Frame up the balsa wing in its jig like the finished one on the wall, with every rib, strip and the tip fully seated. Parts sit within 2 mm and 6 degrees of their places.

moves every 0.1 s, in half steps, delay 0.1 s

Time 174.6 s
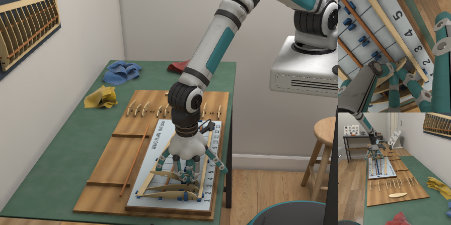C528 R504698536501600506487506401001t500491647i596469642m506506647r494506647l411471645e560573590

hold
R502498502
R502490502
R502484502
R502480500
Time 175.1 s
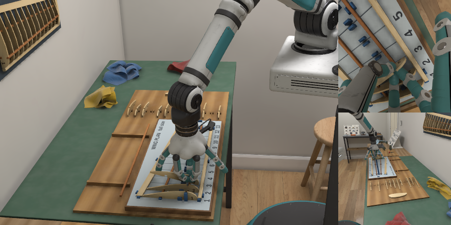C528 R504697536501600506487506401002t500491647i596469642m506506647r494506647l411471645e561572591

R502486500
hold
hold
R498498502497502486500
R496500504497502472500
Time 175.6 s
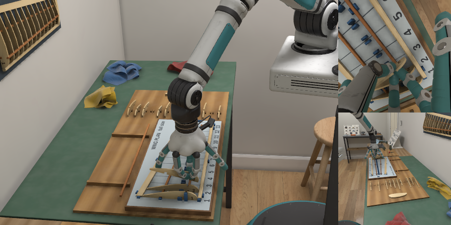C528 R504695536502600506487506401002t500491647i596469642m506506647r494506647l411471645e560573591

R494502504496504464500
R496504502494504466500
R498504502495502480500
R502502502
R504500502500500498500
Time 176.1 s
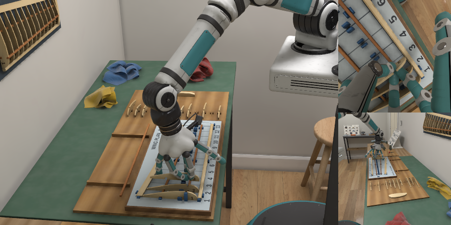C528 R504696536526596502486506401002t500491647i596469642m506506647r494506647l411471645e553581592

hold
hold
hold
R502492502
R502486502
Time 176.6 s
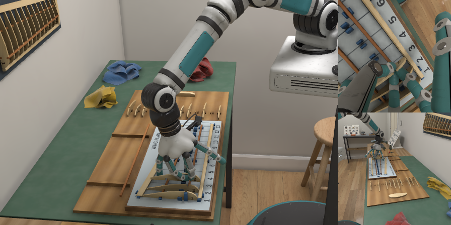C528 R504696536527596502486506401002t500491647i596469642m506506647r494506647l411471645e553582592

R502482500
R502484500
hold
hold
hold
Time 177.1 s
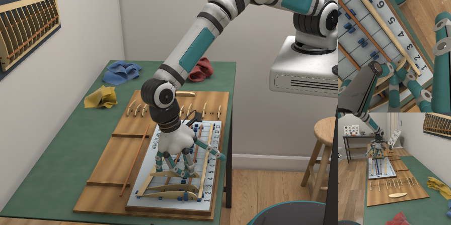C528 R504694536527596502486506401002t500491647i596469642m506506647r494506647l411471645e553580592

R502506502
R502514504
R502514504
R502508502
hold
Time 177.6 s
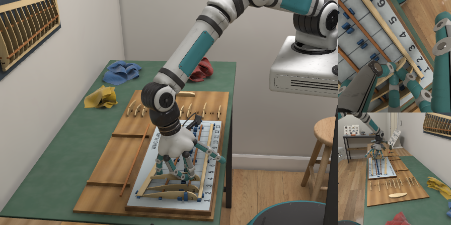C528 R504697536527596503486506401002t500491647i596469642m506506647r494506647l411471645e552582592

hold
Rr505493495
hold
Rt500507496m495495496r503495496
Rt500502499m499498499r501498499
Rt500499500m501500500r500501500
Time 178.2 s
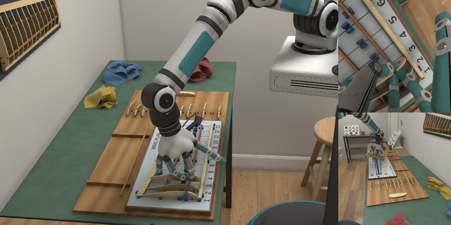C528 R504697536527596502486506401002t500491647i596469642m506507647r493506647l411471645e553582592

Rm501500500
Rt500499500m501501500r500501500
hold
Rt500497499m501502499r499502499
Rt500496499m502503499r498503499
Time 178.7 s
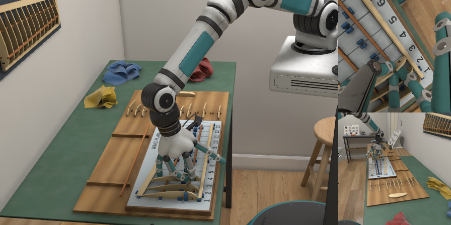C528 R504697536527596502486506401006t500489648i596469642m508508647r493508647l411471645e553582592

Rt500497500i501500499l498500499
Rt500499500i508497494m501503500r499502500l489496494
R502496502i512496491l487496492
R502488502m499501500r501501500l487496492
R502480502i510497492l488496491
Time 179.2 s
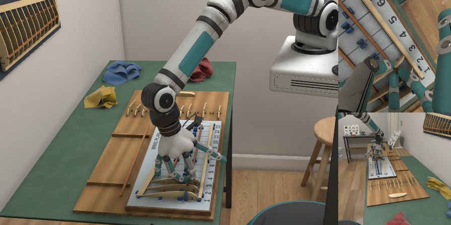C528 R504696536527596502486506401012t500486647i604466637m509511646r491511646l401468639e553581592

R502482502l491497493
Ri505499496l493497494
Rl495498496
hold
R502496502l498499498
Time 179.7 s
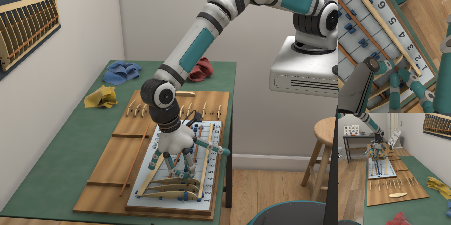C528 R504694536527596502486506401012t500486647i613464630m508511646r492511646l389464630e553580592

R500486510498504502500l499500499
R495474522498510502500
R482472549500520504500
R472478575500528504500
R464486594500534506500
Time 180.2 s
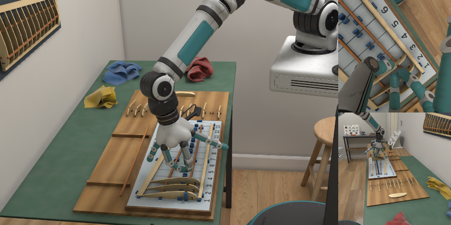C528 R502690541525597500479505402012t500486647i612464630m508511646r492511646l388463629e553575596

R461494600500536506500
R459498602502538506500
R459498604502538506500
R461498604502536506500
R461496604504536506500
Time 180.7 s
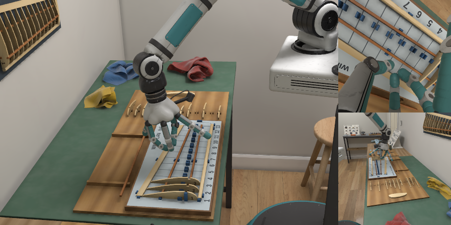C528 R489689570518598492444504417012t500486647i612464630m508511646r492511646l388463629e550565614

R461498604504538506500
R461498602504538506500
R459498602504536506500
R459498602506536506500
R459498604506536506500
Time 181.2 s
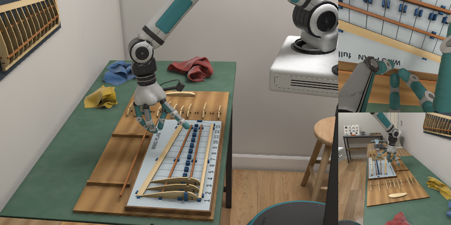C528 R478689598511599490419503441012t500486647i612464630m508511646r492511646l388463629e548563627

R461496602506536506500
R461498602506538506500
R461498602506538504500
R459498602506536504500
R459498602506536504500
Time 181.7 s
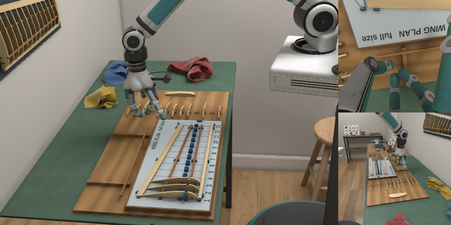C528 R466689625504600493404502472012t500486647i612464630m508511646r492511646l388463629e544565639

R461498602506538504500
R461500602508538504500
R461508600508536502500
R462518592506534502500
R477532561504524502500
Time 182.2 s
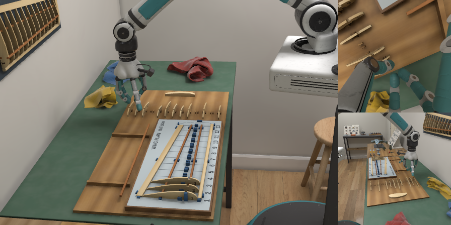C528 R455690650501600498400501503012t500486647i612464630m508511646r492511646l388463629e540570647

R491540526504512502500
R500528506502504502500
hold
hold
hold
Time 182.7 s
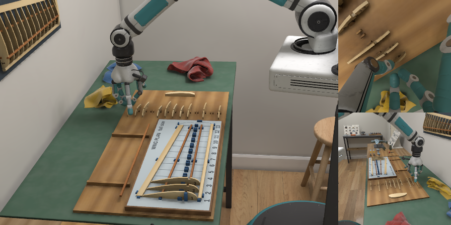C528 R452697658500600500401500515012t500486647i612464630m508511646r492511646l388463629e536576651

R502512500
R502526500
R502528502500498500500
R502518502
R502508502
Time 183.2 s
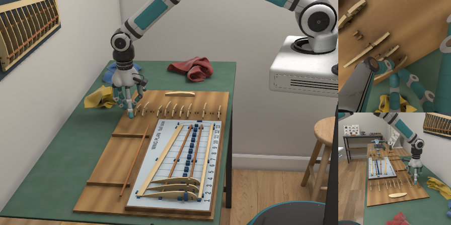C528 R452702658500600500401500514012t500486647i612464630m508511646r492511646l388463629e534580651

hold
hold
hold
Rt500504500m498498500r502498500
Rt500505500m497497500r503496500
Rt500505500m497497500
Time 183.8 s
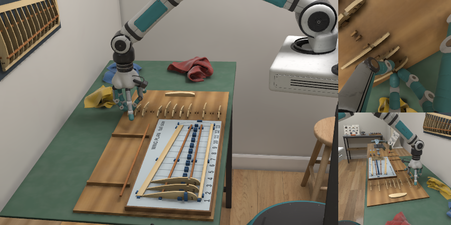C528 R452703658500600500401500514008t500488647i612464630m507510647r493510647l388463629e534580651

Rt500505500m497496500r503496500
Rt500505500m497496500r504495501
Rt500500499m496495501r505494502
R502492500t500503497m497497497r503497497l500500501
R502484500t500507495i498500502m496495495r505495493l503501503
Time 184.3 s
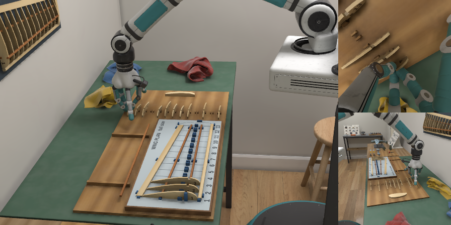C528 R452702658500600500401500514003t500490647i612464630m507507649r494507651l387463629e534580651

R502466500t500511494i495501505m494494493r506493491l506502505
R504448500500498500500t500510495i492502507l506502505
R513442481500490500500i492503506r506493494l506502505
R528452449500476500500t500507496i493502505m495493495l506502505
R540468420500466500500i495502503l506502505
